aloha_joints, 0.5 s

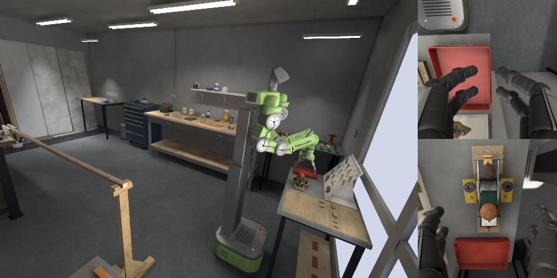R joints -47 -15 79 42 132 133 -2, 371 123 129, 0 2 -100, -100 0 0, 126, tips 18 -74 147, 18 74 147, -18 74 146, -18 -74 147. L joints 40 -35 73 73 124 143 -9, 342 412 109, 1 0 -100, 6 100 0, 29, tips 18 23 147, 18 -23 146, -18 -22 146, -18 22 146. Torso joints 834. Base. Camera 301 -1441 766, -44 84 -32, 87 49 8
[0.691, -0.607, 1.274, 1.271, 2.167, 2.495, -0.162, 0.23, 0.018, 0.023, 0.147, 0.018, -0.023, 0.146, -0.018, -0.022, 0.146, -0.018, 0.022, 0.146, -0.823, -0.255, 1.379, 0.727, 2.301, 2.325, -0.030, 1.00, 0.018, -0.074, 0.147, 0.018, 0.074, 0.147, -0.018, 0.074, 0.146, -0.018, -0.074, 0.147, 0.834, 0.000, 0.000, 0.000]

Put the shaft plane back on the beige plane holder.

[0.692, -0.633, 1.381, 1.226, 2.095, 2.587, -0.235, 0.23, 0.018, 0.023, 0.146, 0.018, -0.023, 0.146, -0.018, -0.022, 0.146, -0.018, 0.023, 0.146, -0.823, -0.247, 1.458, 0.684, 2.237, 2.416, -0.095, 1.00, 0.018, -0.073, 0.146, 0.018, 0.074, 0.147, -0.018, 0.074, 0.146, -0.018, -0.074, 0.147, 0.833, 0.000, 0.000, 0.000]
